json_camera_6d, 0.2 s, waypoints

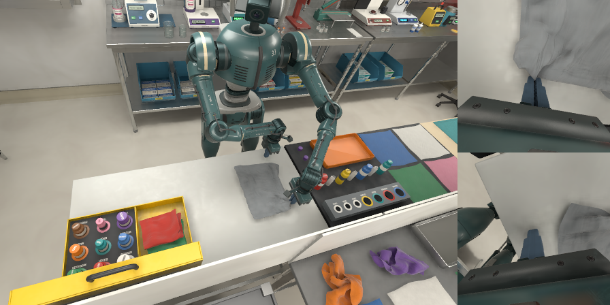R 199 12 1248, -13 62 77, 27 77 -58, 0. L 294 222 1087, -12 61 78, -25 -78 57, 3. Base. Camera 961, 13 -62 -77
{"right": {"position": [0.199, 0.012, 1.248], "rotation": [0.955, -0.134, 0.266, 0.269, 0.770, -0.579], "gripper": 0.000}, "left": {"position": [0.294, 0.222, 1.087], "rotation": [-0.961, 0.123, -0.246, -0.246, -0.784, 0.570], "gripper": 0.003}, "base": [0.000, 0.000, 0.000]}

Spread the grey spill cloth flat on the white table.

{"right": {"position": [0.200, 0.006, 1.241], "rotation": [0.956, -0.129, 0.264, 0.262, 0.779, -0.570], "gripper": 0.040}, "left": {"position": [0.295, 0.216, 1.079], "rotation": [-0.961, 0.126, -0.245, -0.248, -0.783, 0.570], "gripper": 0.003}, "base": [0.000, 0.000, 0.000]}
